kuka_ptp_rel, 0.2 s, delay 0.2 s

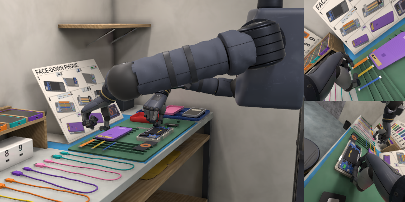R joints 14 46 -15 101 84 -79 -59, 450 -254 868, 2 7 -100, 21 98 8, 0, tips 17 40 104, 20 50 106, 7 45 63, -10 40 57, -21 41 52. L joints 74 21 -90 91 40 -69 71, 594 10 914, 0 0 -100, -99 15 0, 11, tips 18 -28 106, 18 -65 107, 6 -43 74, -10 -40 66, -21 -39 59. Torso joints 731. Base. Camera 54 1215 1291, 27 -94 -20, -96 -27 0

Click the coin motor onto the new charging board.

R: PTP_REL {A1 0.06, A2 0.14, A3 0.10, A4 0.24, A5 0.12, A6 -0.13, A7 0.23}
R: GRIP(0.1)
R: SET_ring({ring_x 0.0, ring_y 1.3, ring_z -0.3})
L: GRIP(11.3)
